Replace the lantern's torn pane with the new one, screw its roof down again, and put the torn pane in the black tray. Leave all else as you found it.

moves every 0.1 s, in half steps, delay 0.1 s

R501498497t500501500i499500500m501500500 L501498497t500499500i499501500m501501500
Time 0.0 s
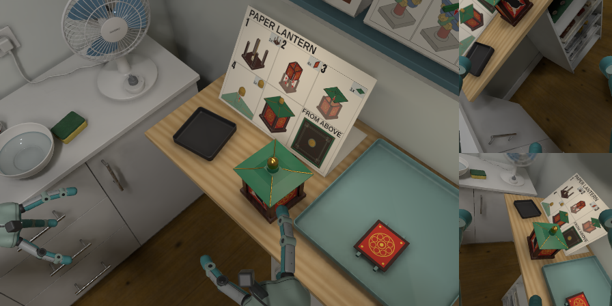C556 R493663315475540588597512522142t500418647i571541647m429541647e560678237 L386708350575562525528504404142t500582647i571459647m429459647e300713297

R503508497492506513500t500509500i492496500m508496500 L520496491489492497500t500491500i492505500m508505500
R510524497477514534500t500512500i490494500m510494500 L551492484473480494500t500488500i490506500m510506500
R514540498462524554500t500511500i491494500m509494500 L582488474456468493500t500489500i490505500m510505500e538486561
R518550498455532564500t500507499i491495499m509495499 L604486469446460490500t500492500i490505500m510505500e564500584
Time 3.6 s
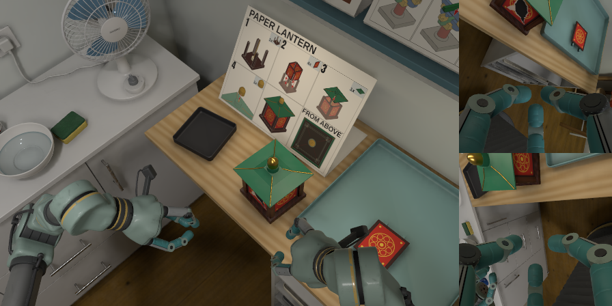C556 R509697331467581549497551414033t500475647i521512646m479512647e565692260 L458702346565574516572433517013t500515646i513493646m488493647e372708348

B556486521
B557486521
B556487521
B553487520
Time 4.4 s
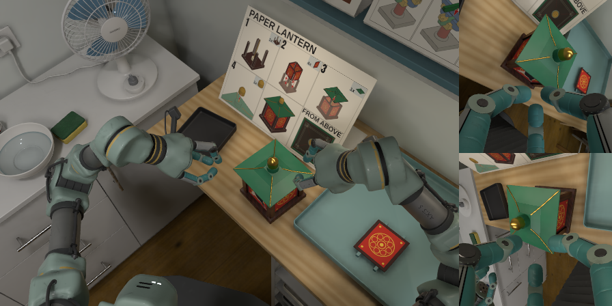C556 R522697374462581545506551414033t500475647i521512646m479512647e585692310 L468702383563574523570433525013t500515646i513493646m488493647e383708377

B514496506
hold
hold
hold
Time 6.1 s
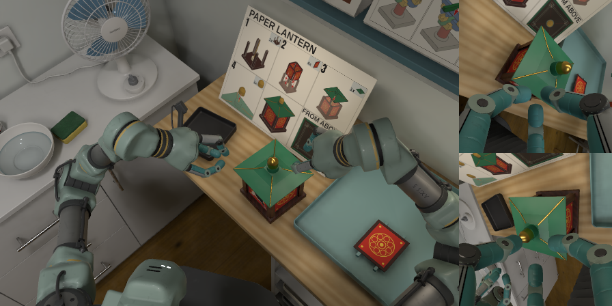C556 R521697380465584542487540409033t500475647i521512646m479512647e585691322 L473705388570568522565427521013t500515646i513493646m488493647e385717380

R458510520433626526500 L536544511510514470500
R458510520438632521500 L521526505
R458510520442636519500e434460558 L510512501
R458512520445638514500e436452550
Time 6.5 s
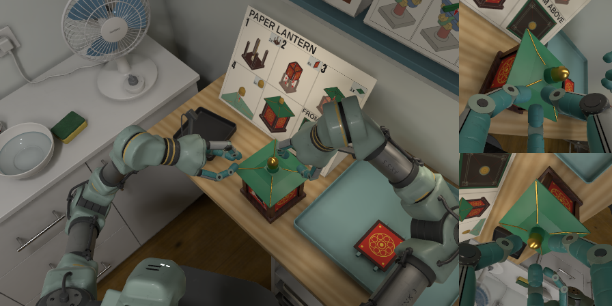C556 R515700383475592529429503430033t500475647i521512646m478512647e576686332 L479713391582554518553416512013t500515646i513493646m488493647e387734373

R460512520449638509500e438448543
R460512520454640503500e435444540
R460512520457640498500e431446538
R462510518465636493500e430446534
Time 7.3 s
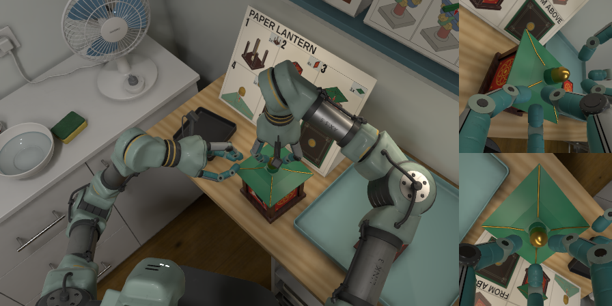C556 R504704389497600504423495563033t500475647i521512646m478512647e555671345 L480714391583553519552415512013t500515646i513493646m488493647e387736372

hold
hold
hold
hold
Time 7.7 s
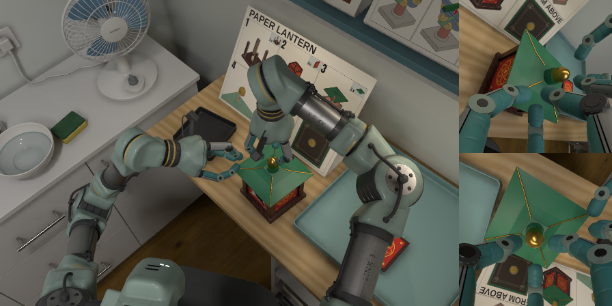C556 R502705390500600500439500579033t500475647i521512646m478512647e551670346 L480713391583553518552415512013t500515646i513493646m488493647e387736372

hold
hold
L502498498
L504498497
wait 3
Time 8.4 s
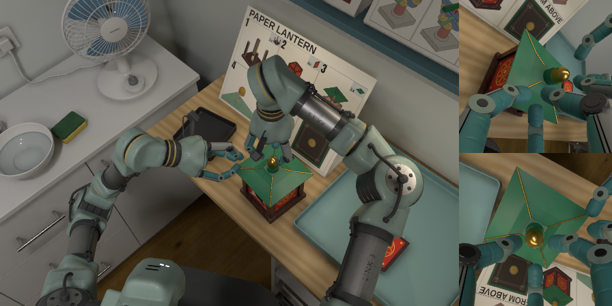C556 R502705390500600500438500579033t500475647i521512646m478512647e551670346 L480714391583553518552415512013t500515646i513493646m488493647e388736372

hold
R504516497500514500500 L516506500
R504534499500524502500 L531516504
R504550499500524502500 L533530503e527528490
R504552501 L523540503500500498500
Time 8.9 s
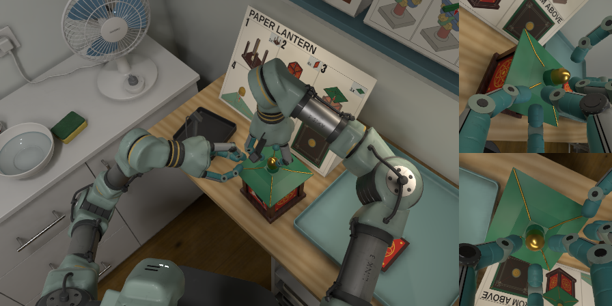C556 R502708390500600500444500583033t500475647i521512646m478512647e552672347 L483715391583553518552415512013t500515646i513493646m488493647e389736372

R502544498 L510542499
R500534498 L502536498
R499520496 L497522496
hold
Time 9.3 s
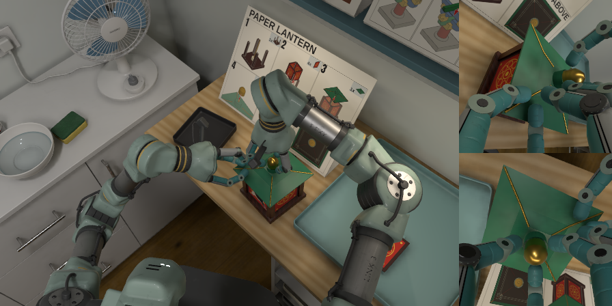C556 R502715390499600500448500585033t500475647i521512646m478512647e553679347 L485721392583553518551415512013t500515646i513493646m488493647e391742369

hold
Lm499498500
R500498498 Li500498500
hold
L502500498m499497501
L502504498i501497501m499496502
L502506498
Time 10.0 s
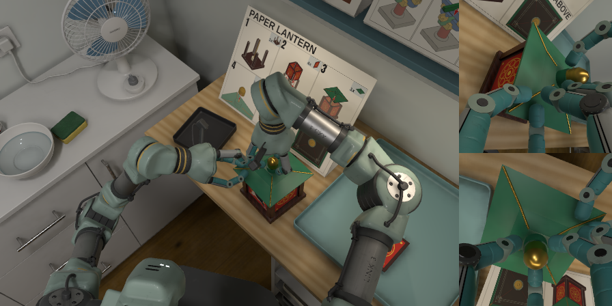C556 R503716390499600500448500585033t500475647i521512646m478512647e554680347 L484722392583552518551415512013t500515646i513494646m487494646e390743368

L500510498
L502510498i501496501m498495502
Lm498493502
L502508500500500502500i500493501
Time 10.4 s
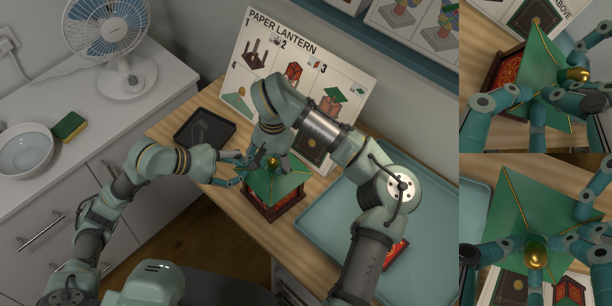C556 R502716390499600500448500585033t500475647i521512646m478512647e554680347 L484723392583552518551415511012t500515646i513496646m488496646e390743368

Li500493502m498491503
Li500492502m498490503
Li501491502m498489503
R502498498500502500500t500504500i497498500m504498500 Lm498488503
Rt500505500i496498500 Li501490502m497487503
Rt500505500i496498500m505497500 Li501489502
Rt500505500i496498500m505497500 Lm497486503
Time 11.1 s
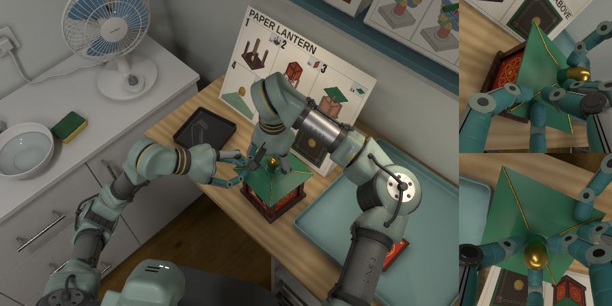C556 R503716390499600500448500586028t500478647i519511646m481511647e554680347 L484723392583552519551415511012t500515646i513495646m487496646e390743368

Rt500505500i496498500m500500499 Li501489503m498486503
R500498498t500502499i496498499m505497498 L502508498i502488503m498485503
Rt500508495i488493493m514492492 L502506498m498485503
Rt500513493i483490489m520488489 Li502488503m498484503
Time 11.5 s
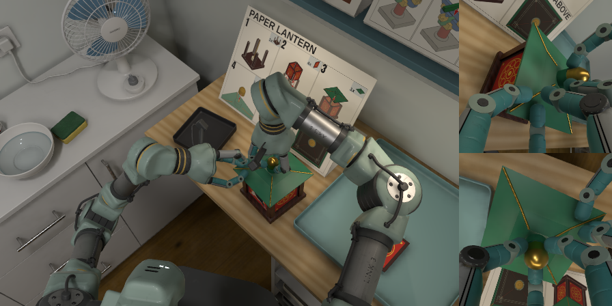C556 R503716390499600500448500586023t500482647i517510647m482511647e554680347 L484722392583552519551414511012t500515646i512494646m487495646e390743368

R500498500500496500500t500512494i483491490m519489490 Li502488503
R500496498500478500500 Lm498484503
R500496498500450500500i484491492m518491491 L502508498i503488503
R500496498502410500500 L502508498m498484503
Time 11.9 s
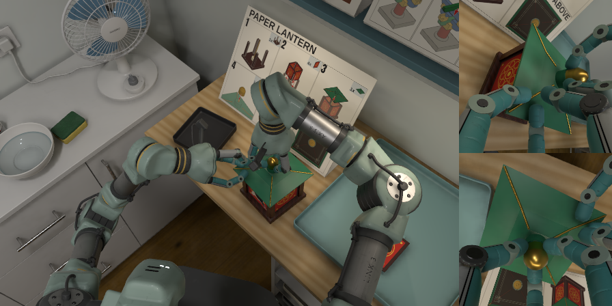C556 R503716390499600500444500583021t500482646i516509646m482509646e554680347 L484722392583552519551414511013t500515646i512493646m487494646e390743368

R500496500502374500500t500513494i483489490m522491489 L502506498
R500498500502350500500t500512494i485490491m520492490
R500498498500338500500m519492490 Lm498485503
R500498498500334500500t500514493i482490489m521490488 Li504490502
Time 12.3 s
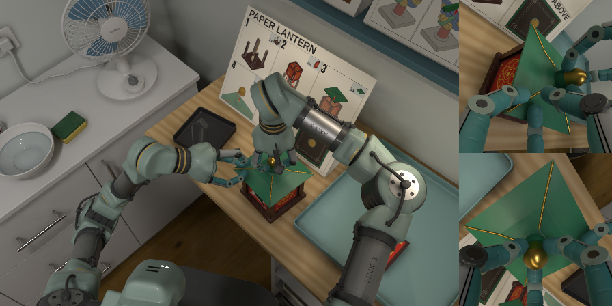C556 R503716390500600500406500533021t500482646i516508646m483509646e554676346 L484722392583552519551414511014t500515646i512491647m487492647e390743368

R500496498500334500500t500516492i480489488m523489487e499472494
R500496498500334500500t500518491i478488486m525488485
R500496498500334500500 L500508498i504491502m497486503
R500496498500334500500 Li504492503
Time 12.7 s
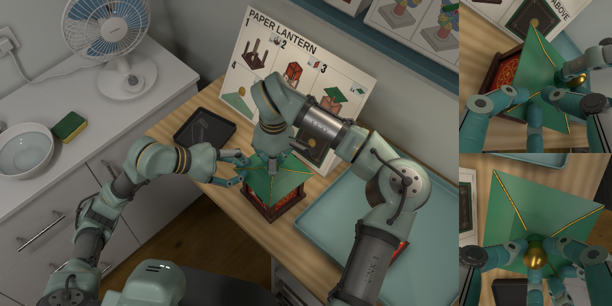C556 R503716390500600500414500448020t500482646i516508646m483509646e555671345 L484721392583552519551414511015t500515646i513491647m487492647e390742369

R497496496502332500500
R497498496502332500500 Lm497487503
R499496496502332500500 Li504493503
R500496498500334500500
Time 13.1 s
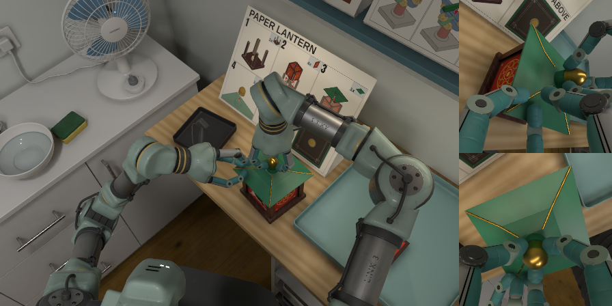C556 R503716390500600500487500401020t500482646i516508646m484509646e555666344 L484721392583552519551414511015t500515646i513491647m487492647e390742369

R500496498500334500500
R500498498500334500500e495486497 Li504494502m497487503
R499496496500332500500
R499498496500332500500
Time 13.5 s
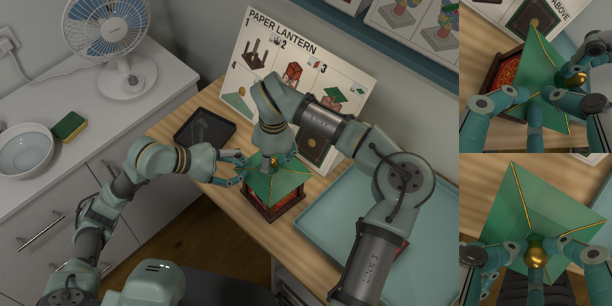C556 R503716390500600500568500427020t500482646i516508646m484509646e554662342 L484721392583552519551414511014t500515646i513491647m487492647e390742369

R500496498500332500500i477489486m523487486 Li504494502m496488503
R500496498500334500500 Li504495502
R500496498500334500500
R500498498502334500500
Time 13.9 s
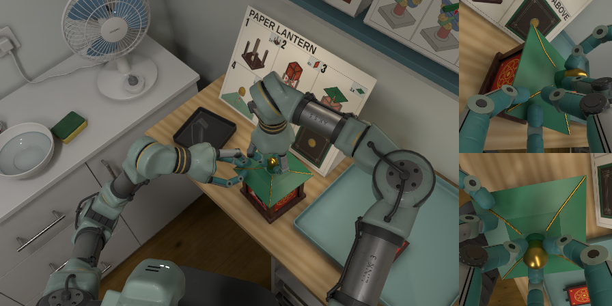C556 R502716390500600500600500507020t500482646i516508646m484509646e553659342 L484722392583552519551415511014t500515646i513491647m487492647e390742369

R502496498502338500500
R502498498500370500500 Li504496502
R502496498500408500500t500513494i482491490m518490490
R502498498500448500500t500505498i493497497m506496497
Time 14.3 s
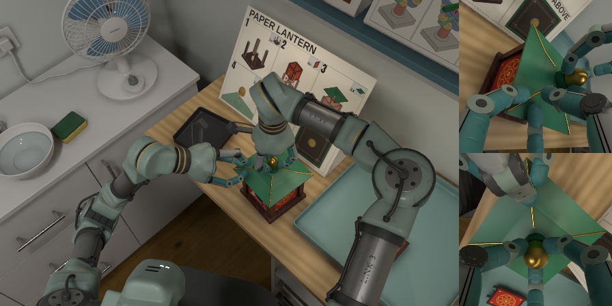C556 R502716390500600500564500577020t500482646i516508646m484509646e553657341 L484722392583552519551415511014t500515646i513491647m487492647e390742369

R502498498500472500500t500499500i501500500m499500500 Li504496502
R502498498500494500500t500498500i502501500m498501500 L502508498
R500498498500516500500t500497500i502501500m498502500
R500498498500562500500t500497500i502501500m498502500 Lm496488502
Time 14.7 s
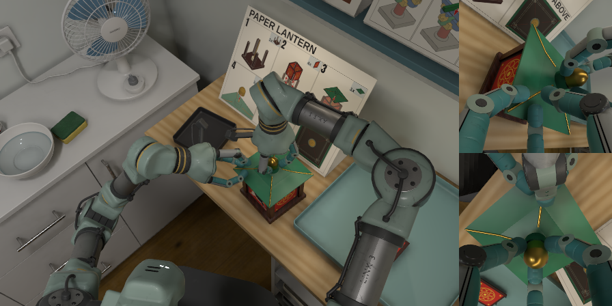C556 R503715390500600500550500586025t500480646i519510646m482510647e553656340 L484722392583552519551415511015t500515646i514492647m487493647e390742369

R500498498500606500500e503520508 Li503497501
R500498498500642500500i501501500m498501500
R500498500500660500500t500499500i501501500
R500498498500666500500t500499500i501502500
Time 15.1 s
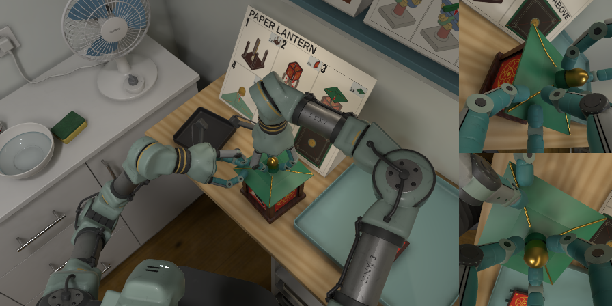C556 R502715390500600500587500549030t500477646i520511646m480512647e553658341 L484722392583552519551415511015t500515646i514492647m487493646e390743369

R500498498500666500500t500499500 L502508498i502497501
R500498498500666500500t500499500 Lm496487503
R502500498500666500500
R502498498500668500500 Li501497502m496487504
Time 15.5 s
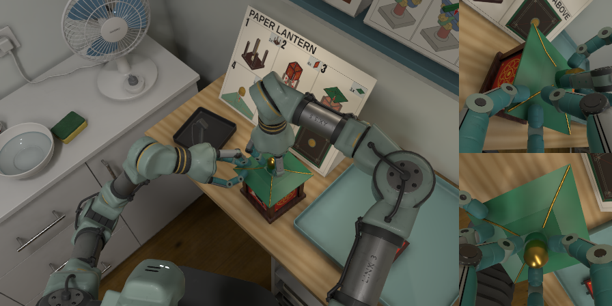C556 R502715390500600500593500463032t500476646i521512646m479512647e554660342 L484722392583552519551415511015t500515646i514492647m487493646e390743368

R502498500500668500500
R500498498500668500500 Lm495487504
R500498500500666500500
R500498498500666500500e501532510 Li501496501
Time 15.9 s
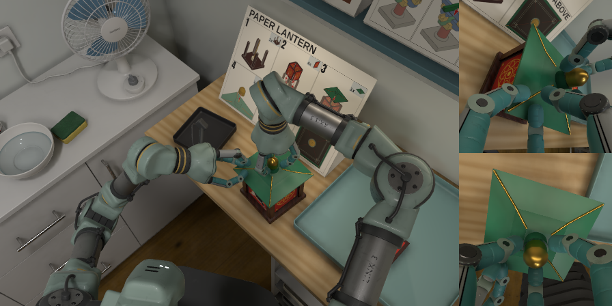C556 R502715390500600500530500404032t500476646i521512646m479512647e554663343 L484722392583552519551415511014t500515646i514493647m487493646e390743368

R502498498500666500500 L502508498i500496501
R502500498500668500500
R502498498500668500500
R500498498500668500500 Li500496500
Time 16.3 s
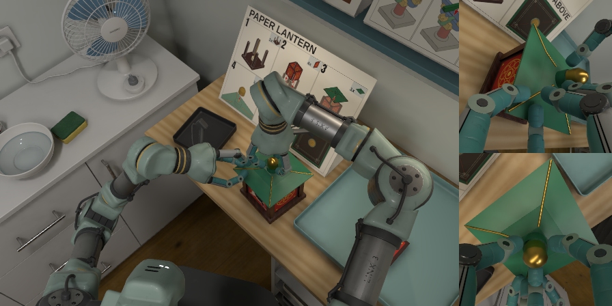C556 R503715390500600500444500417032t500476646i521512646m479512647e555667344 L484722392583552519551415511014t500515646i514493647m487493646e390743368

R500498498500666500500
R500498498500666500500 Lm495486503
R500498500500666500500
R500500498500666500500e496540511 Lm495486504
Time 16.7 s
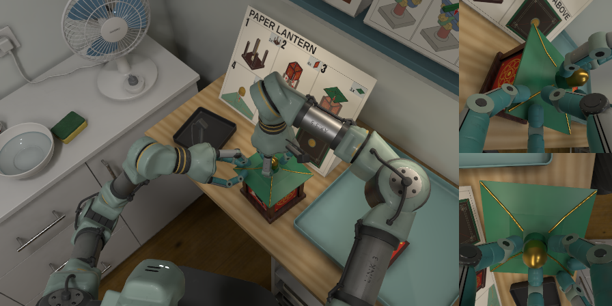C556 R503715390500600500400500491032t500476646i521512646m479512647e555671345 L484722392583552519551415511014t500515646i514492647m487493646e390743368

R500498500500662500500
R500500498500640502500 Li499497501
R500498498500610500500t500503500i497498500m504498500 Lm495485504
R500498498500576500500t500504500i496498500m505497500
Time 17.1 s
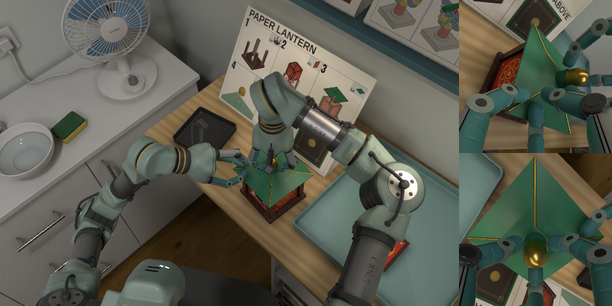C556 R502715390500600500426500567032t500476646i521512646m479512647e554677347 L484722392583552519551415511014t500515646i514492647m487493647e390743368

R500498498500548500500t500504500i496498500
R502498498500526500500t500504500i496497500m501499500
Rt500499500i496497500 Li499497500
R502498498t500503499i496497498m506496497
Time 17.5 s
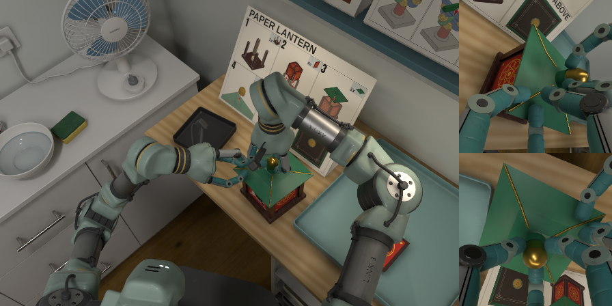C556 R502715390500600500447500585024t500480647i517510647m482511647e554679347 L484722392583552519551415511014t500515646i513492647m487493647e390743368

Rt500510496i488493493m516490492
Rt500511495i487492492 Lm496484503
Rt500512495i485491492m517490491
Rt500512494i484491491m518490490
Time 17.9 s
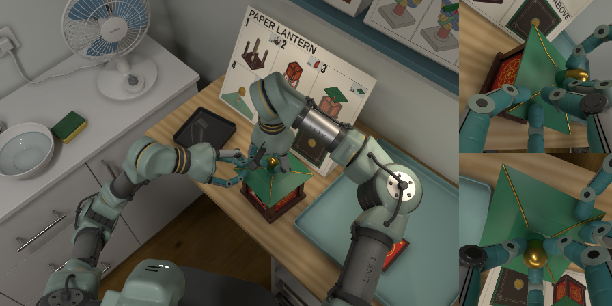C556 R502716390500600500448500585021t500481646i516509646m484510647e554679347 L484722392583552519551415511014t500515646i513492647m487493647e390743368

R500498498500496500500
R500498498500478500500
R500498498500452500500
R502496498500412500500
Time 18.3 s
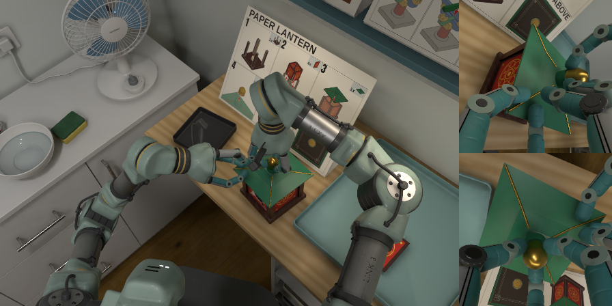C556 R502716390500600500444500583021t500481646i516509646m484510647e554679347 L484722392583552519551415511014t500515646i513492647m487493647e390743368

R502496498500376500500 Li499497500
R502496498500350500500
R500496498500338500500 Lm496483503
R500496498500334500500t500514493i482490489m520489488e499472494
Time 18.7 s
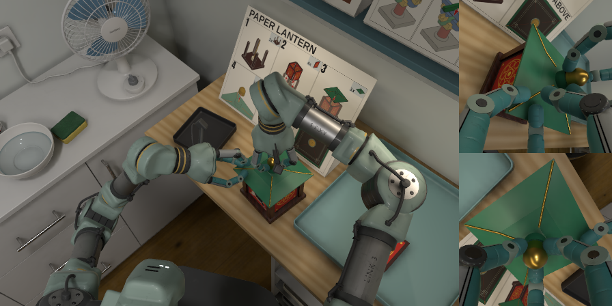C556 R503716390500600500406500533021t500481646i516509646m484510647e554675346 L484722392583552519551415511014t500515646i513492647m487493647e390743368

R500498498500334500500t500515492i480489487m522487486
R500496498500334500500t500517491i478488486m524486485
R500496498500334500500
R500496498500332500500 Li499498500
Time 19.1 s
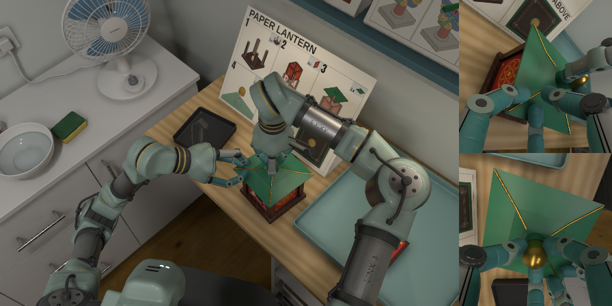C556 R503716390500600500414500448020t500481646i515509646m484509646e555670345 L484722392583552519551415511014t500515646i513492647m487493646e390743368

R500496498500332500500
R500496498500332500500
R500496498500334500500
R500496498500334500500
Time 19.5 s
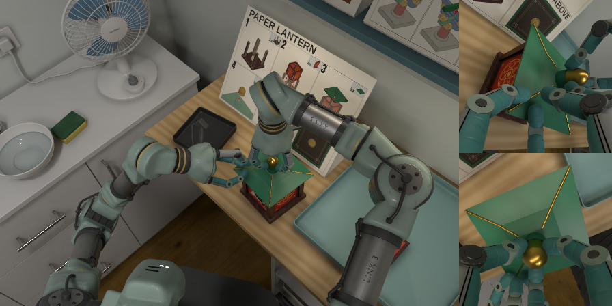C556 R503715390500600500487500401020t500481646i516508646m485509646e554665343 L484722392583552519551415511014t500515646i513492646m487493646e390743368

R500496498500334502500e497486496
R500496498500332502500
R500496498500332502500
R500496498502332500500
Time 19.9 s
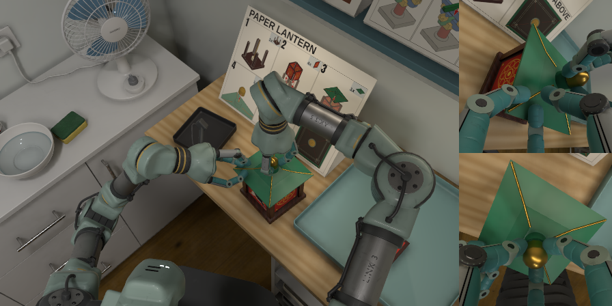C556 R503715390500600500568500427020t500482646i516509646m485510646e554662342 L484722392583552519551415511014t500515646i513492646m487493646e390743368

R500496498502334500500
R500496498502334500500 Lm496482503
R500496498500334500500 Li500499500
R500496498500332500500
